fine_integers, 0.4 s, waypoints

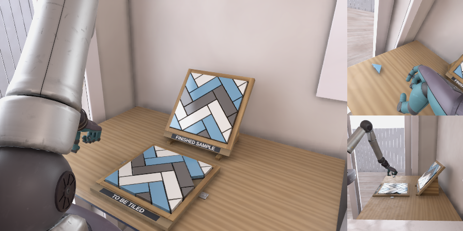R 477 331 48, -3 21 -98, 99 17 0, 21, tips 17 22 106, 17 72 108, 6 44 74, -10 40 66, -21 39 60. Base. Camera -101 -276 501, 83 38 -40, 42 -91 0
47690,33064,4843,-19187,-22733,-2035,2060,1655,2222,10648,1668,7204,10786,646,4360,7425,-1009,4011,6620,-2109,3902,5964,0,0,0

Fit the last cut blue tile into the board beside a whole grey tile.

50039,44207,3497,-22903,-18639,-3207,2131,1687,2146,10704,1667,7217,10783,647,4361,7435,-1015,4018,6557,-2078,3894,5968,6,19,0
